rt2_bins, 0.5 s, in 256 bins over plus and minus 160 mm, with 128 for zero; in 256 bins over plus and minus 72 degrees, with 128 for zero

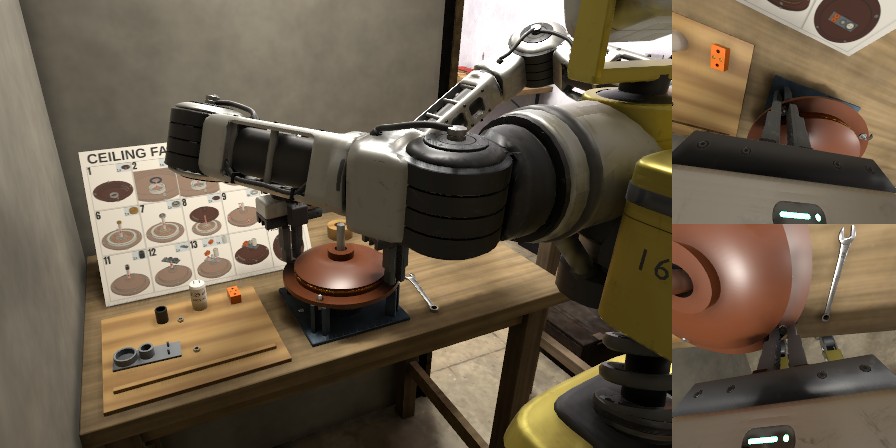R 363 51 90, 0 0 -100, 5 -100 0, 11. L 521 179 90, 0 0 -100, 5 -100 0, 10. Base. Camera -254 493 542, 80 -42 -42, -47 -88 -1

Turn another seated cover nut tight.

0 130 125 128 128 128 226 224 126 131 128 128 128 225 224 128 128 128
